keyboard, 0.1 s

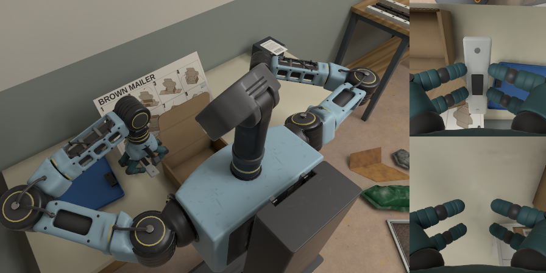R 166 812 812, 0 100 0, -79 0 -61, 29, tips 19 -22 109, 19 23 109, -19 23 109, -19 -23 109. L -187 740 529, -1 100 0, -79 -1 -62, 22, tips 19 19 108, 19 -20 108, -19 -19 108, -19 19 108. Base. Camera 1720, -1 75 66, 100 2 0

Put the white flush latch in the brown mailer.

L> d16 f6 w4 x15
